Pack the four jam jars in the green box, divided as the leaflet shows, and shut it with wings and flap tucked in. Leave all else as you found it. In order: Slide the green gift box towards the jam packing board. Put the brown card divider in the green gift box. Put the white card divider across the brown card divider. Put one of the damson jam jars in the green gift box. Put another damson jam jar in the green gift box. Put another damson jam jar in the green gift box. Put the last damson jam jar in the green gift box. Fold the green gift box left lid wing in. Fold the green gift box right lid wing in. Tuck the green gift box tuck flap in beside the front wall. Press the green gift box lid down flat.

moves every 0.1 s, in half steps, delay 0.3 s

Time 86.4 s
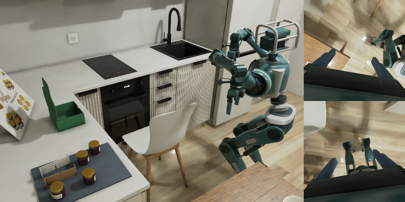C529 R646679697500600500558500581110e685635761 L606677545500600499559501581110e597631619

hold
R500498500 L500498500
R500490500e500490500 L500490500e500490500
R500478500e500478500 L500478500e500478500
R500466500e500466500 L500468500e500466500
R500460500e500460500 L500460500e500460500
R500450500e501454498 L500450500e502454501
R500448500e501454498 L500448500e502454499
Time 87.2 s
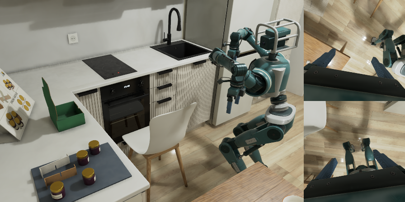C529 R646677697500600500558500581110e685633761 L606675545500600499559501581110e597629619

R500450500e501456498 L500450500e502456501
R500460500e500460500 L500458500e500460500
R500460500e500460500 L500460500e500460500
R500462500e500460500 L500462500e498460499
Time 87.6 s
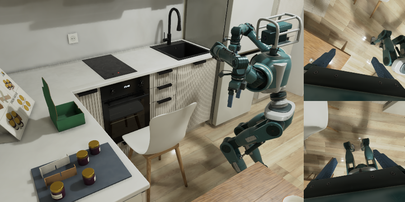C529 R646667697500600500558500581110e686624760 L606665545499600499559501581110e598620619

R500458500e500458500 L500460500e500458500
R500460500e500458500 L500460500e500458500
R500458500e500458500 L500458500e500458500
R500460500e500458500 L500458500e500458500
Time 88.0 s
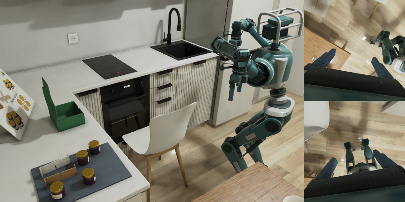C529 R646658697500600500558500581110e686615760 L606656545500600499559501581110e598611619

R500458500e500458500 L500458500e500458500
R500460500e500460500 L500460500e500460500
R500458500e500460500 L500458500e500460500
R500462500e500460500 L500462500e500460500
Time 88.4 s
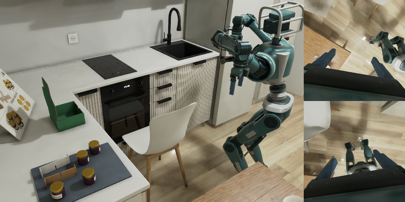C529 R646649697500600500558500581110e686606760 L606647545500600499559501581110e598602619

R500458500e500458500 L500458500e500458500
R500460500e500458500 L500460500e500458500
R500460500e500460500 L500460500e500460500
R500462500e500460500 L500462500e500460500
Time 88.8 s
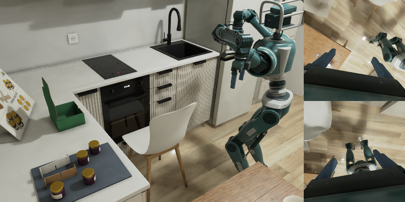C529 R646640697500600500558500581110e686598760 L606639545500600499559501581110e598594619

R500460500e500460500 L500460500e500460500
R500460500e499460502 L500462500e498460499
R500466500e499462502 L500468500e498462501
R500476500e499468502 L500476500e498468501
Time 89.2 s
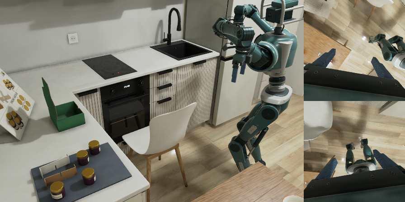C529 R646632697500600500558500581110e686589760 L606630545500600499559501581110e598585619

Re499484502 L500488500e498482499
L500496500
hold
R500498500
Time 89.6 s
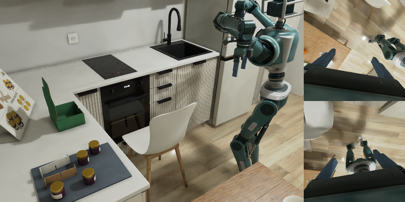C529 R646625697500600500558500581110e685581760 L606623545500600499559501581110e597577619

hold
R500498500
hold
hold
L501498498498498499500
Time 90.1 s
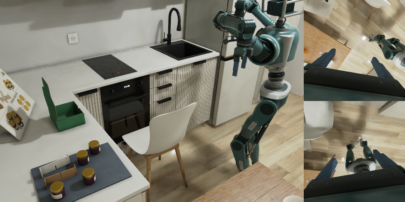C529 R646625697500600500558500581110e685581761 L606623545500600499559501581110e597577619

L501498496496496499500
L504500495495494496500
L504500493495492496500e489516501
L505498491493492496500e487520501
L503498488491490495500e487522503
L505498489489488495500e487522503
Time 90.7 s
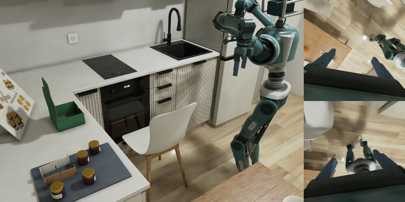C529 R646625697500600500558500581110e685581761 L607623544501600497557502582110e597578620

L506496487487488496500e485526502
L506494485485488496500e483530501
L507492483485486494500e483534501
L507492483483484493500e483536501
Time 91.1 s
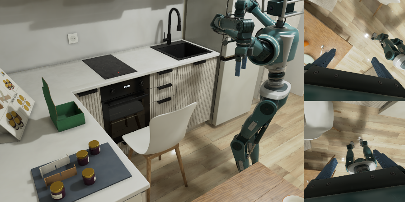C529 R646625697500600500558500581110e685581761 L608623542504600491550505586110e594582620

L507490481481482495500e483538501
L509486482479482494500e481544501
L509484482477482493500e482548499
L508482479474482495500e484548500
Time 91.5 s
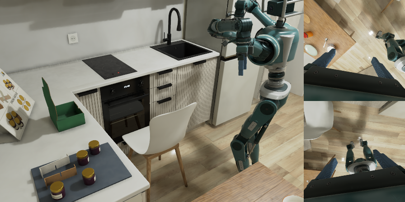C529 R646625697500600500558500581110e685581761 L609621539510598481542513590110e590589620

L508478479473480494500e484552498
L507474481471480494500e485556494
L507470481468482495500e487558494
L505466483466482497500e490560493
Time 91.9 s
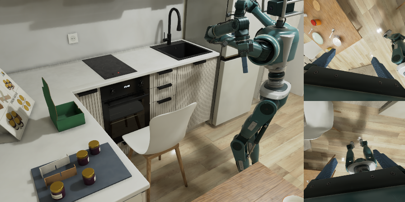C529 R646625697500600500558500581110e685581761 L611618535517593466530527591110e587598620

L502462484462482495500e492562492
L500458485460484495500e494568486
L497454489459486497500e495566482
L494450492457488498500e500568477
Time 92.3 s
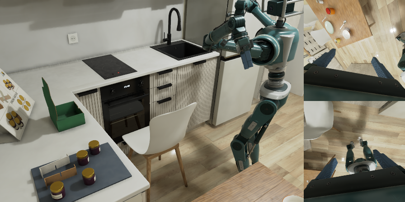C529 R646625697500600500558500581110e685581761 L612612531526582449519547586110e584610619

L491446495455488498500e504566478
L485442500452490499500e507566475
L480442505452494499500e511568470
L471442513451498499500e515570469
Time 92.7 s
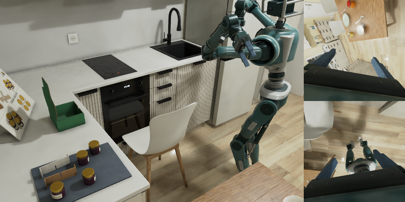C529 R646625697500600500558500581110e685582760 L612602529535563431512570570110e583624615

L464438519449502498500e519568468
L455440529447504497500e524568467
L440444543445510497500e527564464
L408450570445520497500e530566473
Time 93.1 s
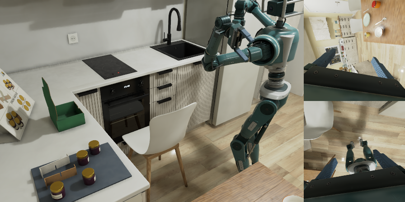C529 R646625697500600500558500581110e685581761 L608590530539536415510590542110e585638609

L365474610448530494500e531566492
L338512648460538489500e528564527
L342546671472540488500e522556556
L366562689484540491500e518542576
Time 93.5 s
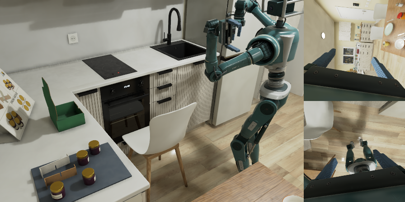C529 R646625697500600500558500581110e685581761 L594578539532499405513599503110e591652603

L394562699489540495500e515530585
L419552706490542499500e516522583
L441540704486546504500e514514568
L453530695481552509500e512510545
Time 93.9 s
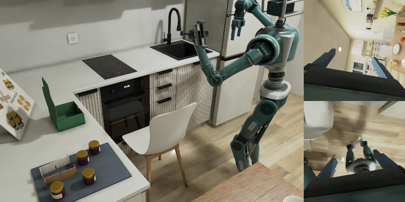C529 R646625697501600500558500581110e685581761 L562585574504475403516596476110e596663612

L458524679477558514500e508508517
L453526666473568515500e502506486
L448538654470576510500e497502453
L444562646465580500500e495498428
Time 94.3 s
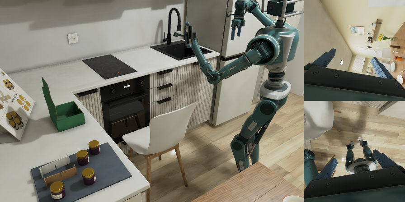C529 R646625697500600500558500581110e685581761 L548594616474464410504592462110e599667626

L443592642460584489500e494492409
L447626643451588476500e496484397
L459648640443586467500e497476399
L474642628443578467500e498472418
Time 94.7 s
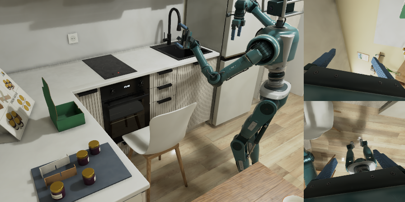C529 R646625697500600500558500581110e685581761 L537603649438445444474582449110e599668618

L489616611450570471500e497474443
L501584600459562476500e498480464
L509560592468560481500e496484478
L517542586478558483500e495488488
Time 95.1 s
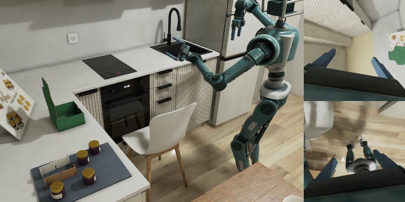C529 R646625697500600500558500581110e685581761 L529631678413452511455568442110e599664600

L523530579482556482500e495492496
L531520573486554482500e496492501
L537514567490554483500e495492505
L546512559492554483500e495494505
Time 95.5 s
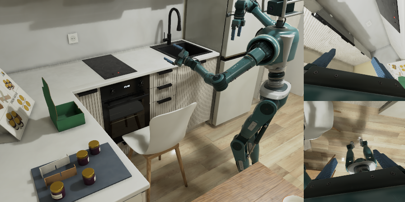C529 R646625697500600500558500581110e685581761 L530647697422473556441562449110e598662595

L550510550492554483500
L558506539494554484500
L562502530494554484500
L567502521495552482500
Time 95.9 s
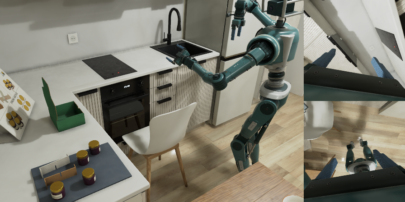C529 R646625697500600500558500581110e685581761 L538652711447487584433567468110e598661596

L568496511496550484500
L570496501496552486500
L573494493494552490500
L572492487493550496500
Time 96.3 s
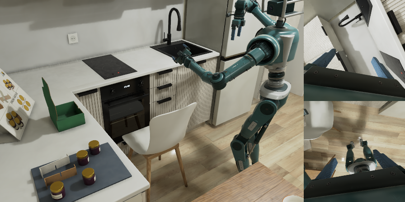C529 R646625697500600500558500581110e685581761 L551653718481496598434575490110e597660597

L574496481493550504500e493492509
L575500476490552514500e493490510
L578512472485554531500
L578534468481556559500
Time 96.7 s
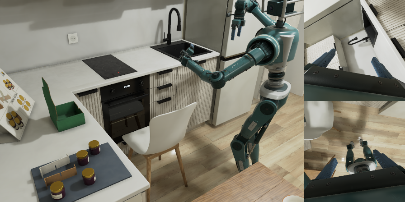C529 R646625697500600500558500581110e685581761 L566652717517500599440579510110e595659598

L560558465478556585500
L531572465479552596500e475446508
L502570465482546595500e476442504
L479562465485542591500e481446501
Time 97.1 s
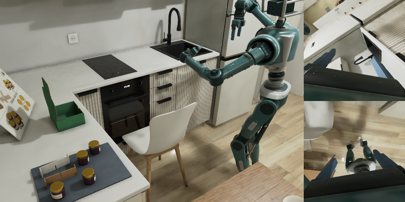C529 R646625697500600500558500581110e685581761 L582655711550518585430566527110e593655600

L465552463486540585500e486452498
L455544462486540579500e488454497
L447534460483538574500e490458497
L441524458482538570500e493462496
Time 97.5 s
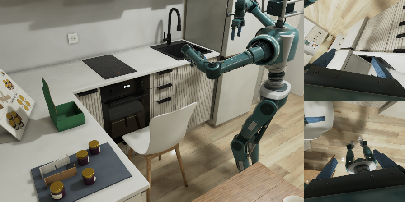C529 R646625697500600500558500581110e685581761 L584669704546564561414516548110e588644601

L441514460482536564500e493460496
L439508460479536559500e495464495
L439500460479532554500e497468497
L441494460478532550500e498464491
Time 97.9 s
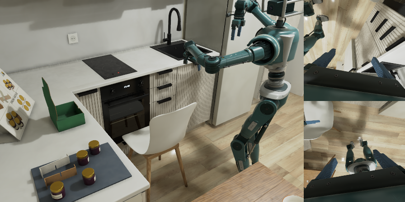C529 R646625697500600500558500581110e685581761 L573676695518588543433479571110e586635600

L444490463479530546500e498466491
L448486464478528542500e500472492
L451482467479524538500e501480496
L454480471480522536500e500478492
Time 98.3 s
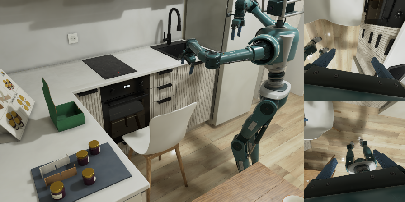C529 R646625697500600500558500581110e685581761 L560677687490596527463471588110e586628599

L460482472481520532500e500480494
L463480475482518528500e502484494
L467476478483516524500e502484494
L472482480484514520500e502488494
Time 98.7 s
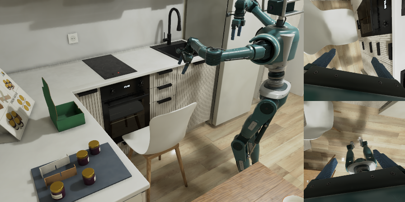C529 R646625697500600500558500581110e685581761 L550673680467593517488478597110e586622597

L478482483486512519500e502490494
L481486486487510515500e502490494
L484488489490506512500e501492496
L488490492493504510500e501494496
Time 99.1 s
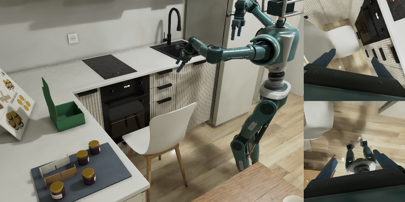C529 R646625697500600500558500581110e685581761 L543669675452587510503490599110e586619596

L491494493494504507500e501496496
L495496496e501498498
Le501498498
hold
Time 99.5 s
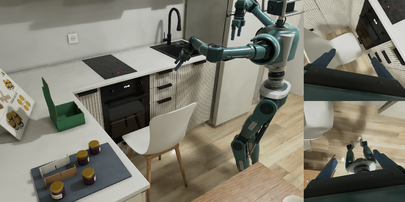C529 R646625697500600500558500581110e685580761 L539666672444583507509498600110e586618595

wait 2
B501502502
B503506507
B505510512
B506514517
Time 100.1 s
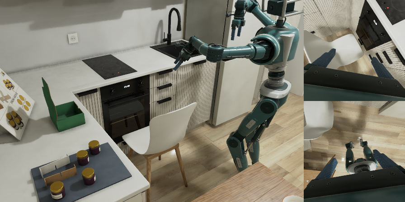C529 R646625697500600500558500581110e685580761 L539666672443582506510500599110e586617595

B508518522
B510522526
B512526530
B512529534
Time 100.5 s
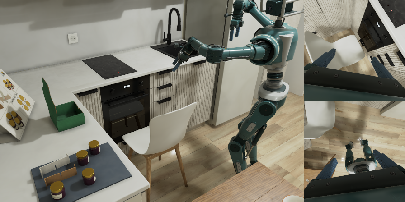C529 R641625694500600500556500583110e679580758 L535666665443582504507500600110e585617590

B513532538
B515534540
B516536543
B516538545
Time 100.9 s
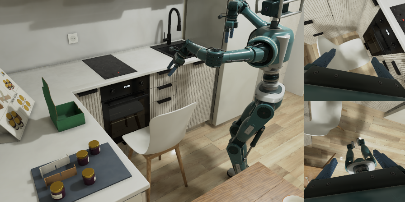C529 R628625682500600500548500588110e660580750 L525666644443582499499500600110e581617574

B516540547
B517541547
B517541548
B517540548
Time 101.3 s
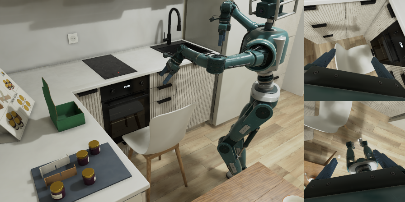C529 R612625664500600500537500593110e635580735 L514666614444582492486500599110e579617550

B517540547
B517539545
B516537544
B515535542
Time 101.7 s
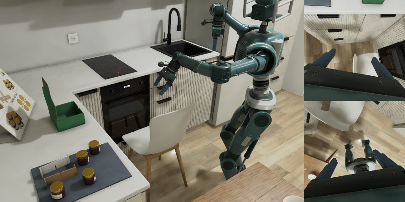C529 R596625641500600500524500597110e609580714 L506666577445582485473500596110e579617524

B514532539
B513530536
B512527532
B510524528
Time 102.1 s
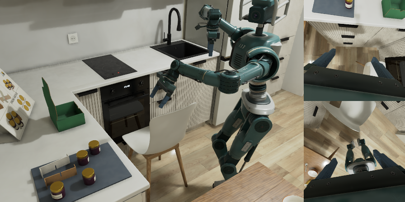C529 R585625618500600500511500599110e588580692 L503666543448582478461500592110e583617500

B509520524
B507517520
B506512514
B504508509
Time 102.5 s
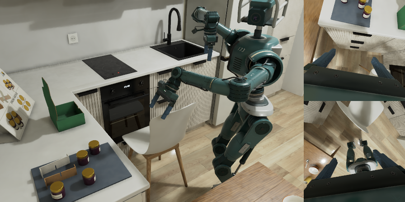C529 R578625600500600501501499600110e574580674 L504666518450582473452500588110e587617482

B502503504
hold
hold
B501501500
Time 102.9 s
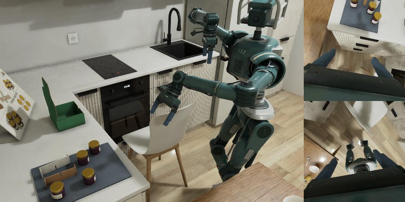C529 R576625591500600501497499600110e568580665 L506666505451582471448500585110e590617474

B506503500
B513507500
B520511500
B528515501
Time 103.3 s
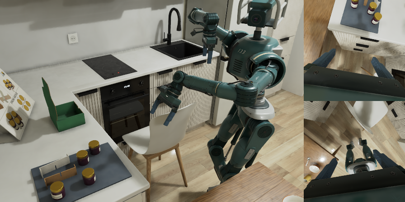C529 R576625591500600500497500600110e568580665 L506665505451582470448500585110e590617473

B535519501
B541522500
B547525500
B551528500
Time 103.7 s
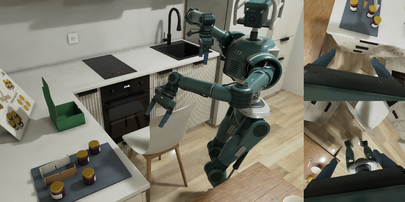C529 R568625587500600500497500600110e561580661 L498665501451582470448500585110e583617469

B556530500
B559532500
B562533500
B564534500
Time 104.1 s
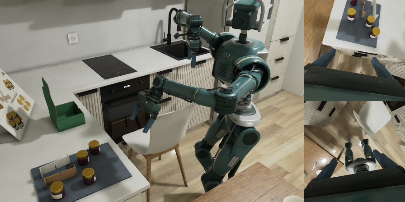C529 R549625576500600500497500600110e542580650 L479665490451582470448500585110e564617458

B565534500
B564535500
B563534500
B561533501
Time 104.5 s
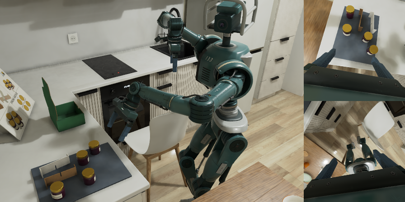C529 R524625561500600500497500600110e516580635 L454666476451582470448500585110e539617444

B559531501
B555530500
B551527500
B545524500
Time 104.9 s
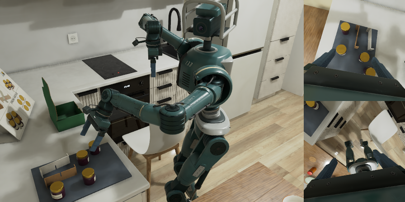C529 R498625546500600500496500600110e490580620 L428666461451582470448500585110e513617429

B539521500
B533518500
B526514500
B519510500
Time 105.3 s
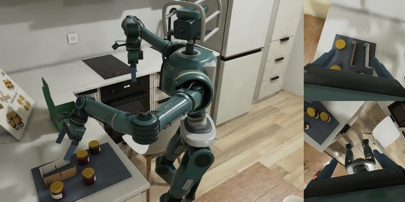C529 R476625534500600500496500600110e469580608 L406666448452582470448500585110e491617417

B511506500
hold
hold
R484516512501508502460 L509498505503500497460 B500500500
